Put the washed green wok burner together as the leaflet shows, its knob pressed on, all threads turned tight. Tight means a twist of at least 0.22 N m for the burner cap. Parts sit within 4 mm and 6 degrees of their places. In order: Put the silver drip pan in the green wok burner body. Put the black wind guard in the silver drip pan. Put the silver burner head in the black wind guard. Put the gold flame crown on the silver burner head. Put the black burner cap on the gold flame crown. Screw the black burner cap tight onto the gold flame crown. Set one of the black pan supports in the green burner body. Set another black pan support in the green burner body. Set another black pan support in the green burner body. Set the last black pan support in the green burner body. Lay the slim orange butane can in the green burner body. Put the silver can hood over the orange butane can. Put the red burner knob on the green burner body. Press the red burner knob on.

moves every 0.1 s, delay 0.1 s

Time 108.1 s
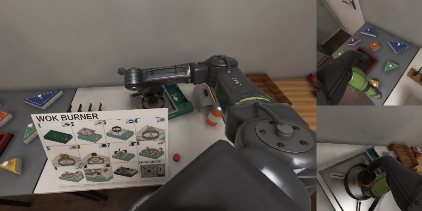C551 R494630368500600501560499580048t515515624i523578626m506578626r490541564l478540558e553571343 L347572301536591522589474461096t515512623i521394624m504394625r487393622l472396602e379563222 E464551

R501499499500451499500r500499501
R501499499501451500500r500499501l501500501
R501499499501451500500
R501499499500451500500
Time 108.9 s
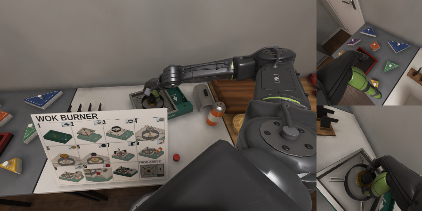C551 R494631368501600501429500571048t515515624i523578626m506578626r490540566l479540559e582559335 L346571301536591522589475461096t515512623i521394624m504394625r487393622l472396602e378563222 E464551

R501499501500469500500
R501498501501471500500
R500499500501472500500
R500499499500472500500
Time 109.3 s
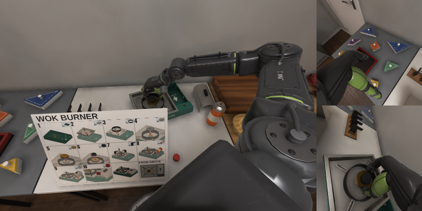C551 R494630369500600501405499532048t515515624i523578626m506578626r490540566l479540559e584556335 L346571301536591522589475461096t515512623i521394624m504394625r487393622l472396602e378563222 E464551

R500499499500469500500
R500499499500465500500e484516507
R500499499500461500500
R500499499500456500500
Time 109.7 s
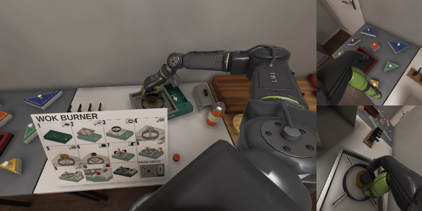C551 R494630369499600501400500492048t515515624i523578626m506578626r490540566l479540559e579559337 L346571301536591522589475461096t515512623i521394624m504394625r487393622l472396602e378563222 E464551

R500498499501452500500
R500499499501451499500
R500499499500457499500e456503511
R500498499500475500500
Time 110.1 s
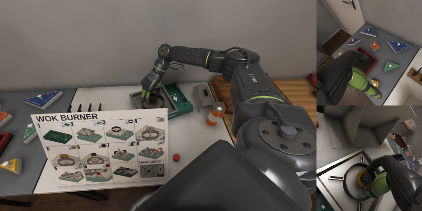C551 R494631369499600500434499425048t515515624i523578626m506578626r490540566l479540559e564565342 L346572301536591522589475461096t515512623i521394624m504394625r487393622l472396602e378563222 E464551

hold
hold
R501499499t500505500i500495500m500495500
hold
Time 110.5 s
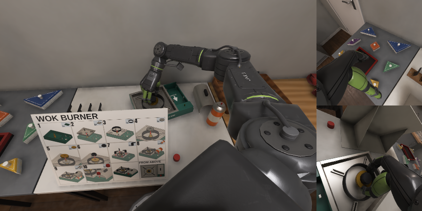C551 R494630369498600499446499416048t515515624i523578626m506578626r490540566l479540559e558564344 L347571301536591522589475461096t515512623i521394624m504394625r487393622l472396602e378563222 E464551

Ri500495500m500495500
Rt500504500i500494500m500494500
Rt500504500i500494500m500495500
Rt500504500i500499500m500494500
